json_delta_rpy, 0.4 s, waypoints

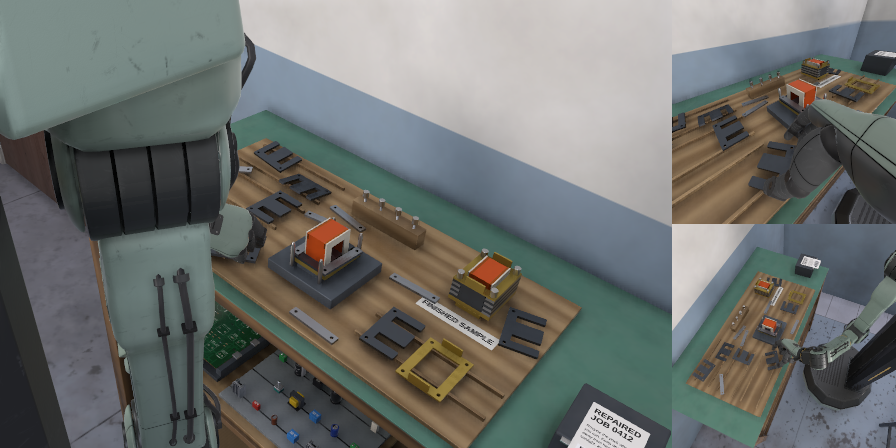R 454 280 57, 49 35 -80, 50 -86 -7, 51, tips 20 8 149, 20 104 150, 8 52 90, -13 48 80. Base. Camera -172 -339 744, 68 44 -59, 59 -80 9

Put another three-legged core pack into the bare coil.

{"arm": {"position": {"x": 0.0, "y": 0.0, "z": -24.0}, "rotation": {"roll": 0.0, "pitch": 0.7, "yaw": 0.0}, "thumb": {"thumb_x": -0.1, "thumb_y": -0.2, "thumb_z": -0.1}, "index": {"index_x": -0.1, "index_y": 0.8, "index_z": 0.0}, "middle": {"middle_x": 0.0, "middle_y": 0.1, "middle_z": 0.4}, "ring": {"ring_x": 0.0, "ring_y": -0.1, "ring_z": -0.7}}}
